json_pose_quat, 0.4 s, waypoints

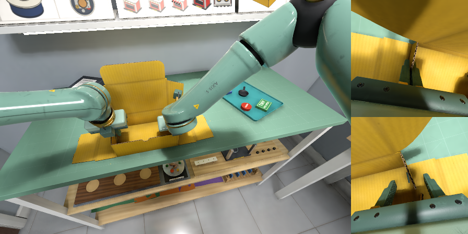R 539 -75 19, 58 -1 -81, 0 -100 1, 65. L 533 133 29, 30 1 -95, 3 -100 0, 2. Base. Head -11 46. Camera 181 -16 436, 68 -14 -72, -20 -98 0
{"right": {"position": [0.539, -0.075, 0.019], "rotation": [0.003, 0.952, 0.002, 0.307], "gripper": 0.065}, "left": {"position": [0.533, 0.133, 0.029], "rotation": [0.002, -0.988, -0.013, -0.152], "gripper": 0.002}, "base": [0.000, 0.000, 0.000], "head": [-0.199, 0.800]}

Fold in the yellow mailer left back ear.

{"right": {"position": [0.540, -0.076, 0.017], "rotation": [0.002, 0.950, 0.004, 0.313], "gripper": 0.000}, "left": {"position": [0.534, 0.134, 0.019], "rotation": [0.001, -0.990, -0.013, -0.138], "gripper": 0.001}}
